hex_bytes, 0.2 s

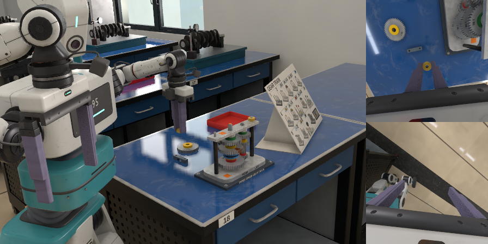R -219 334 675, 0 100 0, -34 0 -94, 128. L -46 570 1495, 0 100 -1, 63 0 -78, 24. Base. Camera 731, -2 34 94, 100 6 0

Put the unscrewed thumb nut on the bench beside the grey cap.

8008008008008008000007BC62693C8007F7B50E4E800800800
